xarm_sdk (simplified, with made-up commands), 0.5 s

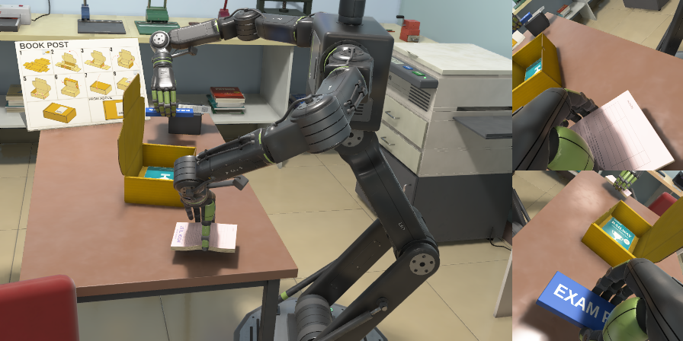R 506 -322 115, -11 -1 -99, -14 99 1, 41, tips 15 19 124, 21 75 125, 4 76 125, -12 76 121, -27 72 109. L 342 340 52, -10 -1 -99, 2 100 -1, 95, tips 15 11 123, 21 -99 125, 4 -101 125, -12 -100 122, -28 -95 107. Base. Camera 291 1575 762, -4 -91 -40, -100 1 8
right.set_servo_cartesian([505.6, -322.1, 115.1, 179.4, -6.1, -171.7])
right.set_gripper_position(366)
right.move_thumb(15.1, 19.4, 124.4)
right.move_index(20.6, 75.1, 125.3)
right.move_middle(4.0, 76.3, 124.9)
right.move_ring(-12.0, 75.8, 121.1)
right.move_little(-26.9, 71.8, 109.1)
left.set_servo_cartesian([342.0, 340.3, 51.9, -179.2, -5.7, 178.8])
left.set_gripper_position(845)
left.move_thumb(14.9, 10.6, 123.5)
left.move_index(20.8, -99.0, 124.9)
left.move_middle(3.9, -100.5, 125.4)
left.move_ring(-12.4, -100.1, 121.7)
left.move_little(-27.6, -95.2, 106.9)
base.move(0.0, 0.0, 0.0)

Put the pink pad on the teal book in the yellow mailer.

right.set_servo_cartesian([505.2, -322.5, 115.2, 179.4, -6.0, -171.7])
right.set_gripper_position(234)
right.move_thumb(15.7, 30.3, 122.5)
right.move_index(20.4, 67.6, 124.2)
right.move_middle(4.1, 74.1, 124.8)
right.move_ring(-11.7, 73.7, 120.6)
right.move_little(-27.0, 71.7, 109.1)
left.set_servo_cartesian([370.7, 256.8, 90.6, -179.3, -5.9, 200.7])
left.set_gripper_position(713)
left.move_thumb(14.9, -6.0, 127.6)
left.move_index(20.6, -87.1, 126.5)
left.move_middle(3.8, -97.6, 125.8)
left.move_ring(-12.4, -97.7, 122.1)
left.move_little(-27.7, -95.2, 107.1)
base.move(0.1, -0.1, 0.0)
